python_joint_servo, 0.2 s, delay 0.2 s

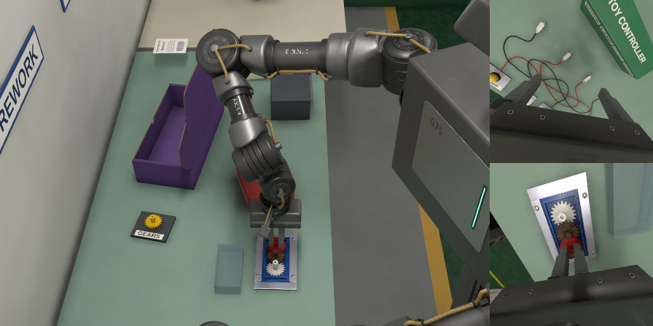R joints 81 42 -119 129 -66 -26 107, 338 -278 38, 0 0 -100, 92 -40 0, 11. L joints 53 -11 -15 57 16 -111 14, 669 97 142, 0 0 -100, 19 -98 0, 110. Torso joints 770. Camera 689 609 1240, -22 -68 -70, -94 35 -4
right.servo_j([1.421, 0.731, -2.082, 2.259, -1.147, -0.461, 1.866])
right.gripper.move(0.011)
left.servo_j([0.916, -0.198, -0.269, 0.986, 0.278, -1.930, 0.247])
left.gripper.move(0.110)
torso.move(0.770)

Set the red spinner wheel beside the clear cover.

right.servo_j([1.452, 0.731, -2.076, 2.293, -1.172, -0.440, 1.904])
right.gripper.move(0.000)
left.servo_j([0.916, -0.198, -0.269, 0.988, 0.278, -1.931, 0.247])
